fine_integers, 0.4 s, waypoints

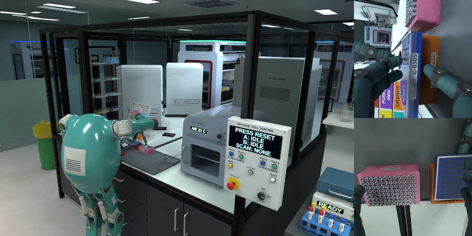R 533 -70 99, 1 0 -100, 33 94 1, 126, tips 0 -80 143, 12 79 144, -12 79 144. L 531 35 59, 74 -63 -24, -24 9 -97, 30, tips 0 24 145, 12 -23 147, -12 -23 147. Base. Camera -1442 -1201 938, 90 35 -26, 37 -93 1
53320,-6956,9935,5213,30837,44,12610,0,-8022,14255,1152,7883,14406,-1152,7885,14373,53149,3519,5875,-9923,19261,-15688,3036,0,2428,14538,1152,-2335,14686,-1151,-2301,14687,0,0,0

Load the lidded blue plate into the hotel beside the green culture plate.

50313,-14267,9306,5331,30864,81,12610,0,-8074,14290,1151,7853,14440,-1151,7928,14409,53668,3293,5773,-9929,19264,-15668,3013,0,2394,14531,1151,-2345,14680,-1152,-2323,14689,-13,25,0
